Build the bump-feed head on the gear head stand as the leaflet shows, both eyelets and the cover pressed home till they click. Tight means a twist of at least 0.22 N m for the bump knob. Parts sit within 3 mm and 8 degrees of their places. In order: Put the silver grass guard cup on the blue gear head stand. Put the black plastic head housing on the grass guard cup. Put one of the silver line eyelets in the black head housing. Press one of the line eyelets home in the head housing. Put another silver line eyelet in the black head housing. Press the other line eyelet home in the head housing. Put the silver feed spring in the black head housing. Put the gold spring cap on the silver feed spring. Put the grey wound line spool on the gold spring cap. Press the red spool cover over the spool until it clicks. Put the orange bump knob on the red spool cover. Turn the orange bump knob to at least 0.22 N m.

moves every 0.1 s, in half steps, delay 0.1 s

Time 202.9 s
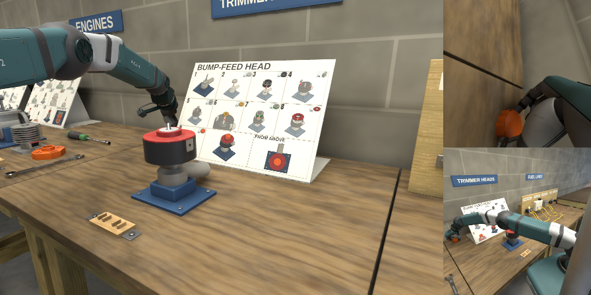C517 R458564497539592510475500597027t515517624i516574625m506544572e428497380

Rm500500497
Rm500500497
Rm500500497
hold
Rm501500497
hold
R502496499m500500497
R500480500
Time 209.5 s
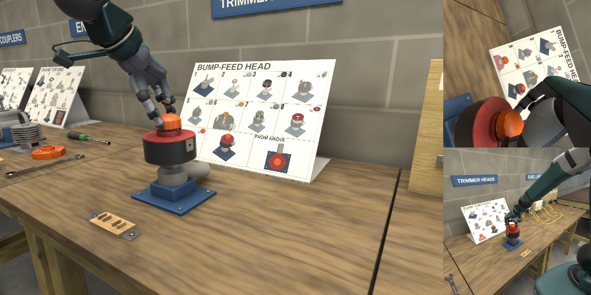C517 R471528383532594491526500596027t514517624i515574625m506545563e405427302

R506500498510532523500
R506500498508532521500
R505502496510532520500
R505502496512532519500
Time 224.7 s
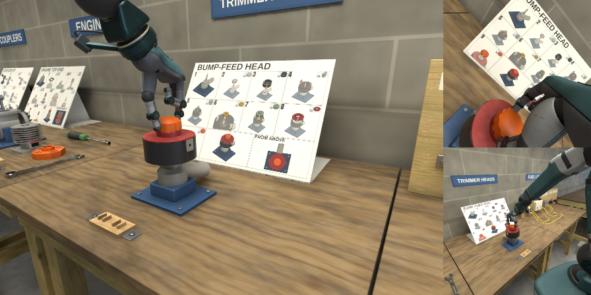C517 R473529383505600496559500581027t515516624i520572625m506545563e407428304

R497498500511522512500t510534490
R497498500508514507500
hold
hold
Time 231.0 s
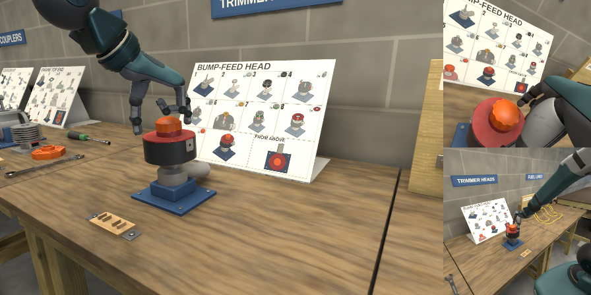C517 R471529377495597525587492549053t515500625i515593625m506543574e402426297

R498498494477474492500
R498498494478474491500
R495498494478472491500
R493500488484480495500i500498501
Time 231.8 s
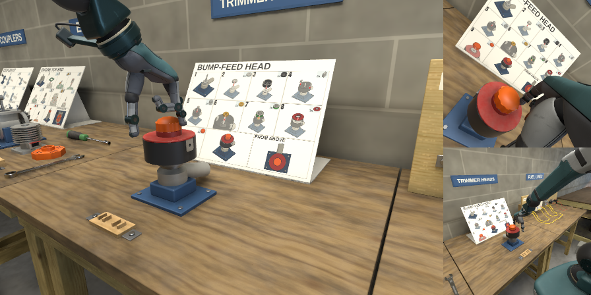C517 R470528371501600500570500572056t515500625i514599624m506543574e401426296

R460500503500492500500i503489502
R456502518498490501500i506488502
R452502536498486501500i507487502
R451502555498484501500i508487502
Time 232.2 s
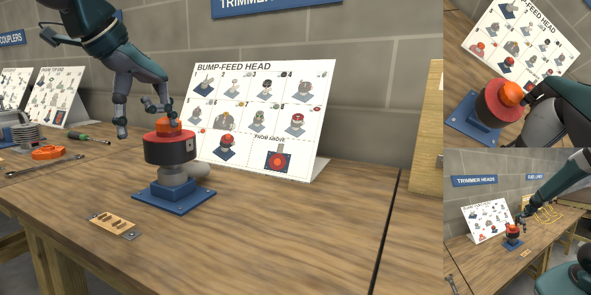C517 R466528368501600500569499573056t515500625i511598624m506543574e398426293

R450502570499480498500i509486502
R492500509499500498500t500499500i509488502 B500500500
R488502507i509492502
Ri504500501
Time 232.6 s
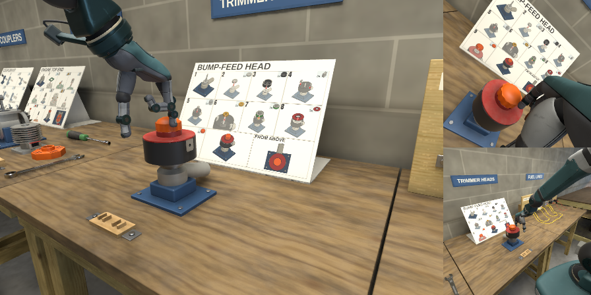C517 R468528368500600501570499571050t515500625i516588626m506543574e398426293

Ri500508500
R490500513i500512499
R490500513500498500500t500501500i499506499
R496500505499496498500t500508500i500505499
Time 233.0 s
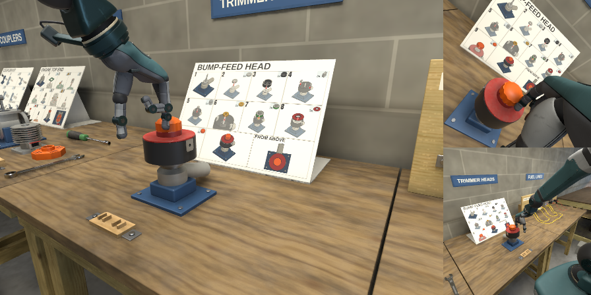C517 R466528369500600500569500572049t515499625i515583626m506543574e398426293

R503500498494490495500t500515501i501490499m500500498
R515500504490484490500t502533497i503470494m500500497
R530500517489478486500t503546489i505455485m500500497
R537502530489474486500t500495499i499511500m500500502
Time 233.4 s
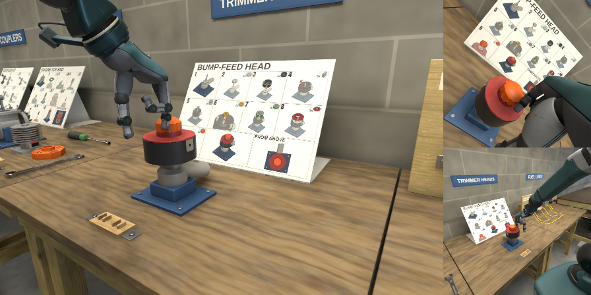C517 R467528368503600497566500575038t515509625i516580626m506543573e399426294

R532500536488472484500m500500502
R522500539490470483500m500500502
R513500543491470482500i499523502m500500501
R502504549491468482500i500519501
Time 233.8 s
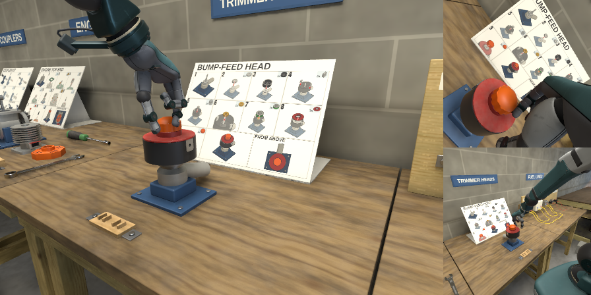C517 R475528374517598490549500587030t516513624i515571624m506543574e404427299

R491504542493468480500i501510500
R484500529496470481500i500501500
R480502523496470481500i500496500
R474504519494470479500
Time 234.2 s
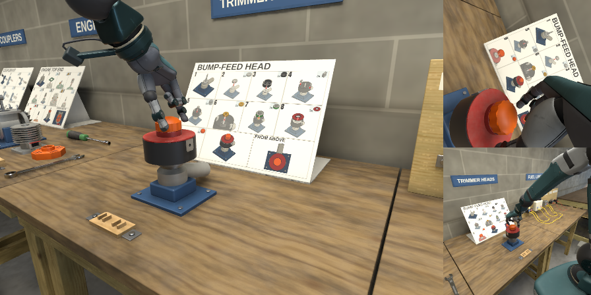C517 R475528382532594490528500596043t515509624i515590625m506543574e406427303

R471506514497470480500
R477504510498480484500
R488502504
hold
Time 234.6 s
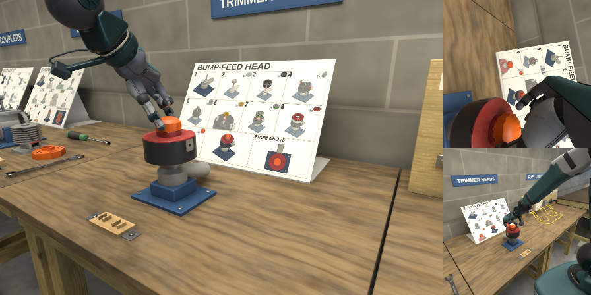C517 R470529385546589495509501600041t515508624i515585625m506543574e405427303

Rt500501500
R498500501500500500500
hold
R500500500t500500501i500494500
Rt500500501
Rt501500500
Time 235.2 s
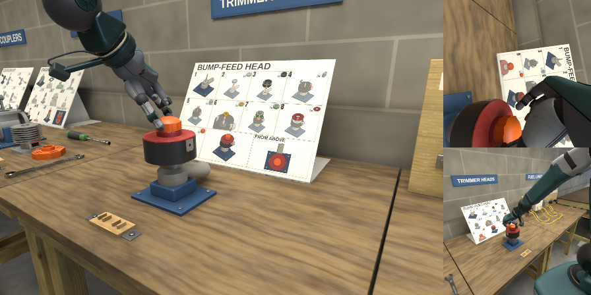C517 R470529385547588496508501600042t515507624i515584625m506543574e404427302

Rt500497499i500495500
Ri500495500
Rt500497500i500495500
Ri500495500
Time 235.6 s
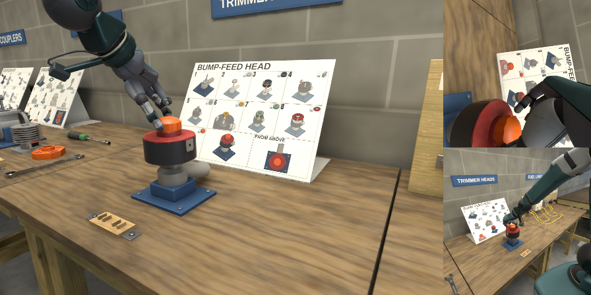C517 R470529385547588496508501600040t515505624i515577625m506543574e404427302

Ri500495500
Ri500495500
Ri500495500
R498500501i500495500
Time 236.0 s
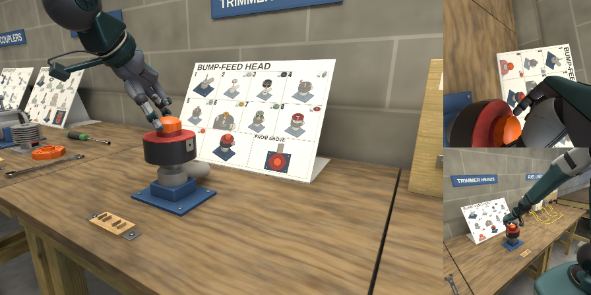C517 R470529385547588496508501600039t515504625i515571625m506543574e404427302

Ri500495500
Ri500495500
Ri500495500
Rt500503500i500498499
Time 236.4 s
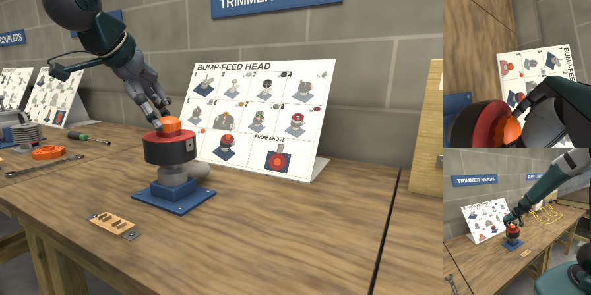C517 R470529386547588496508501600036t515504625i515566626m506543574e404427302

Rt500512500i501490497m500500498
Rt501523498i503480492m500500497
Rt502533495i505471487
R502498499500508507500m500500497
R503498500502516516500t502534494i506468487m500500497
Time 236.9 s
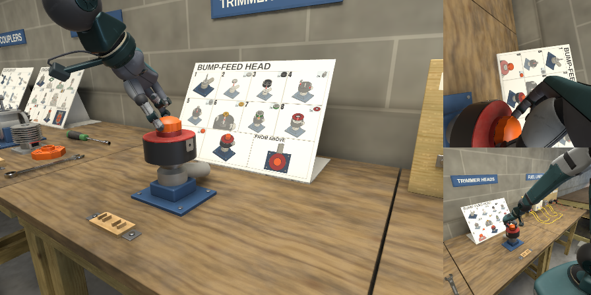C517 R470529386547588496508501600030t515509625i515564625m507543572e404427303

R503498500503522520500i504468486m500500497
R504498499504524519500t503534493m500500497
R506498498504524519500m500500497
R505498496504524519500
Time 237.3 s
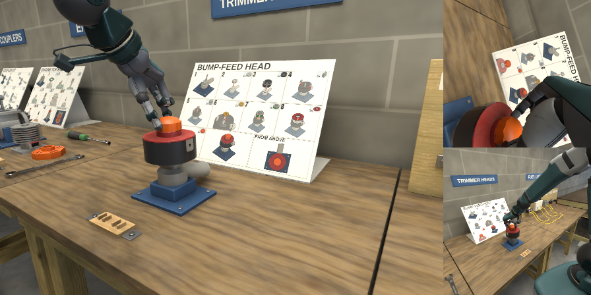C517 R470529386534594493521500598029t514509625i516563625m507543568e406427304

R503498498504518515500t505533494m500500497
hold
hold
Rt504528495i504471487m500501498
